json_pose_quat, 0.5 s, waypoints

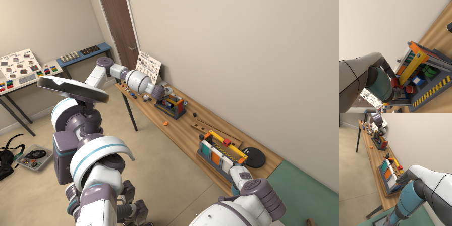R 430 -568 344, 0 0 -100, 71 70 0, 119, tips 21 -14 152, 30 130 154, 6 130 154. L 706 301 166, 3 56 -83, -98 -15 -13, 12, tips 21 -37 153, 23 -83 154, 9 -56 78. Camera 105 -689 1065, 39 62 -68, 78 -61 -11
{"right": {"position": [0.430, -0.568, 0.344], "rotation": [0.001, 0.384, 0.923, -0.001], "gripper": 0.119, "thumb": [0.021, -0.014, 0.152], "index": [0.030, 0.130, 0.154], "middle": [0.006, 0.130, 0.154]}, "left": {"position": [0.706, 0.301, 0.166], "rotation": [0.232, -0.736, 0.611, 0.175], "gripper": 0.012, "thumb": [0.021, -0.037, 0.153], "index": [0.023, -0.083, 0.154], "middle": [0.009, -0.056, 0.078]}}

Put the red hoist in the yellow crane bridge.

{"right": {"middle": [0.006, 0.130, 0.155]}, "left": {"position": [0.707, 0.301, 0.165], "gripper": 0.014, "thumb": [0.021, -0.036, 0.153], "index": [0.023, -0.084, 0.154]}}
